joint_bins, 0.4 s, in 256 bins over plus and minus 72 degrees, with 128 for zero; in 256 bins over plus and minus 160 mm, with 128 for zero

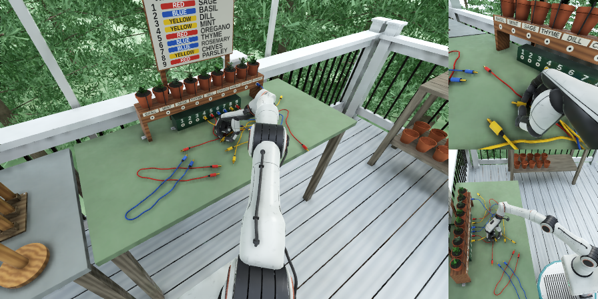R joints 42 69 41 19 90 -92, 703 -331 -2, -13 41 -90, 95 31 0, 0, tips 24 50 155, 26 80 156, 9 61 97, -14 57 86, -30 57 78. Torso joints 471. Base. Head -33 44. Camera 11 110 721, 61 -39 -69, -54 -84 0

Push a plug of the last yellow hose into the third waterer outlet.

128 126 128 127 129 128 0 129 139 123 130 118 122 128 129 125 127 130 126 128 129 126 128 128 128 128 128 128
